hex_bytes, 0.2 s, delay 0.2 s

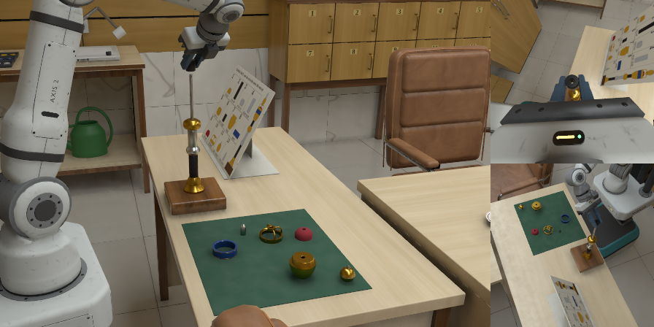R -136 262 1326, -42 71 57, 80 0 60, 24. Camera 651, 0 37 93, 100 -1 0

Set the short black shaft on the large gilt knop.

7AA7FB847800800800DC4
